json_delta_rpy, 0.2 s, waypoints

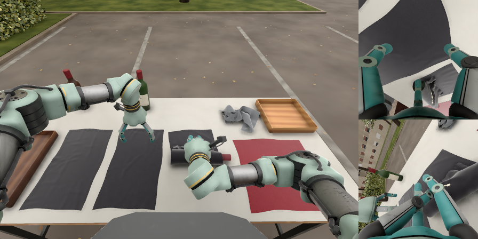R 518 -60 965, 92 -1 -40, -40 -10 -91, 31, tips 0 34 130, 13 13 155, -16 8 156. L 580 174 909, 0 0 -100, 100 0 0, 118, tips 0 67 147, 58 -33 147, -58 -34 147. Base. Head 0 45. Camera 108 1 1471, 70 0 -71, 0 -100 0

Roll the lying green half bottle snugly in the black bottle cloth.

{"right": {"position": {"x": 2.5, "y": 2.3, "z": -3.0}, "rotation": {"roll": -8.6, "pitch": -1.7, "yaw": 3.6}, "thumb": {"thumb_x": 0.0, "thumb_y": 0.2, "thumb_z": 0.3}, "index": {"index_x": -0.3, "index_y": -0.1, "index_z": -0.1}, "middle": {"middle_x": -0.5, "middle_y": -0.1, "middle_z": -0.4}}, "left": {"thumb": {"thumb_x": 0.0, "thumb_y": 0.1, "thumb_z": -0.1}, "index": {"index_x": 0.3, "index_y": -0.2, "index_z": -0.1}, "middle": {"middle_x": -0.3, "middle_y": -0.3, "middle_z": -0.1}}, "base": {"forward": 0.1, "left": 0.2, "turn_left": 0.0}, "head": {"pan": 0.1, "tilt": 0.0}}
